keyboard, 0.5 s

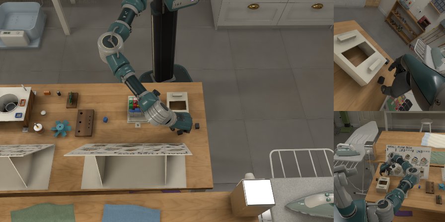R 84 1113 549, 0 100 1, 97 0 26, 30, tips 15 16 124, 15 77 125, 6 44 74, -10 41 66, -22 39 60. Base. Camera 1172, 2 87 49, 100 -2 0

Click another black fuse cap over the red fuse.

> d3 f15 s2 q1
